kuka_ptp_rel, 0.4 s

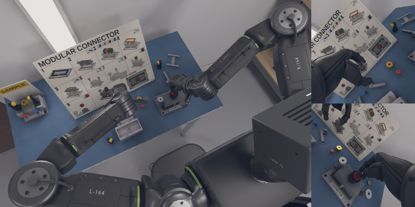R joints 111 22 -117 132 52 -69 108, 406 -3 971, 1 0 -100, 97 24 1, 0, tips 13 55 96, 19 37 103, 4 33 98, -8 36 47, -18 35 43. L joints 115 60 -125 132 52 -59 78, 463 199 976, 0 0 -100, -99 10 0, 45, tips 13 -11 104, 20 -68 105, 5 -68 105, -8 -34 55, -18 -33 50. Torso joints 724. Base. Camera 151 245 1711, 30 -19 -94, -44 -90 4

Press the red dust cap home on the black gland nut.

R: PTP_REL {A1 0.58, A2 0.12, A3 0.47, A4 0.13, A5 0.89, A6 -0.06, A7 -0.35}
R: GRIP(0.1)
R: SET_thumb({thumb_x -5.2, thumb_y -21.5, thumb_z 16.1})
R: SET_index({index_x 5.4, index_y 12.7, index_z 4.4})
R: SET_middle({middle_x -1.0, middle_y 11.6, middle_z 5.3})
R: SET_ring({ring_x -0.4, ring_y -0.2, ring_z 0.1})
R: SET_little({little_x -0.2, little_y 0.4, little_z -0.7})
L: PTP_REL {A1 0.03, A2 0.09, A3 -0.02, A4 0.01, A5 0.02, A6 0.04, A7 -0.07}
L: GRIP(45.1)
